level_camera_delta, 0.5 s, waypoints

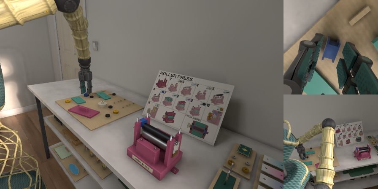R -386 392 1051, 0 100 0, 99 0 -17, 34. Base. Camera 442, 2 35 94, 100 -7 0

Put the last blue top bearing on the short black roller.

R500508500500500500500 B500500500
